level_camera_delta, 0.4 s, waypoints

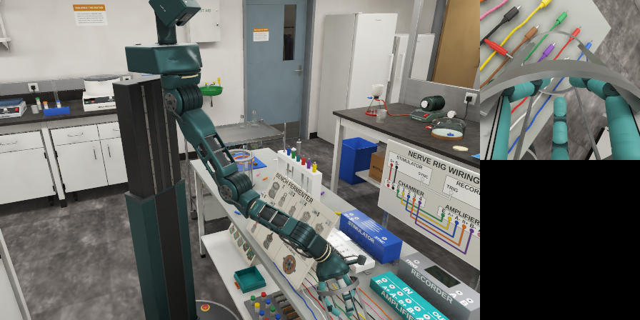R 288 768 730, 27 79 -55, -80 -13 -58, 31, tips 0 -23 152, 20 11 153, -23 13 152. Base. Camera 875, -1 38 92, 100 2 0

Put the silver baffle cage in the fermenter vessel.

R495499511508500504499t500500500i500500501m500500500 B500500500
